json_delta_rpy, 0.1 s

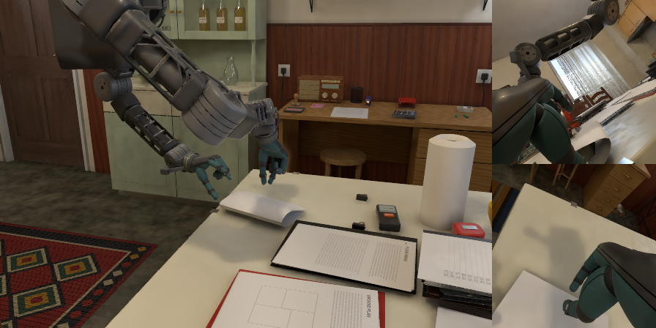R 400 61 82, -16 -19 -97, 64 73 -24, 6, tips 15 31 123, 16 61 125, 6 43 73, -10 40 65. L 263 48 70, 57 -55 -62, -45 42 -79, 58, tips 16 3 124, 15 -96 125, 6 -44 74, -10 -40 66. Base. Camera 323 -1153 539, 1 95 -32, 100 -1 -1

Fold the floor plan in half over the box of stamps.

{"right": {"position": {"x": -3.2, "y": 0.5, "z": -4.5}, "grip": 0.02, "thumb": {"thumb_x": 0.0, "thumb_y": -1.5, "thumb_z": 0.5}, "index": {"index_x": 0.0, "index_y": 1.8, "index_z": 0.7}}}
